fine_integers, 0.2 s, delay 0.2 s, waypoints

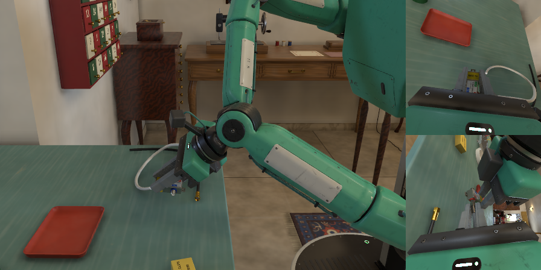R 685 228 71, 69 65 -33, 29 17 94, 10. L 733 263 76, 70 -28 -65, -17 -96 23, 24. Camera 731 940 453, -12 -92 -38, -99 13 0
68497,22849,7147,9797,20456,15045,990,73296,26322,7642,26246,-1035,11357,2424

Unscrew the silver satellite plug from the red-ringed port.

68398,22875,7087,9804,20467,15003,0,73164,26370,7631,26339,-1209,11341,43
